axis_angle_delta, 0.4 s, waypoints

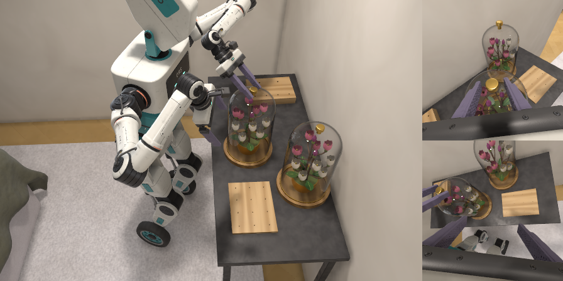R 384 -190 424, 21 37 -91, 18 -92 -33, 128. L 428 83 365, 74 -14 -66, -19 -98 0, 56. Base. Camera 677 -1008 1336, -24 61 -75, 93 36 -1

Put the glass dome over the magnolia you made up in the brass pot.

right position: 0.0 0.0 0.0
left position: -0.4 0.1 1.4; rotation: 0.34 0.92 -0.17 0.2
base: 0.0 0.0 0.0
